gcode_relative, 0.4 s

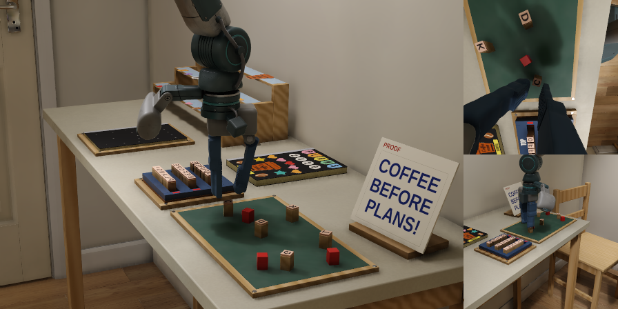R 622 6 46, 0 0 -100, -78 62 0, 21. Camera -233 -922 502, 66 69 -30, 73 -69 0

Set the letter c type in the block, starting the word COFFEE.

G91 G1 X-0.1 Y-0.9 Z-2.0
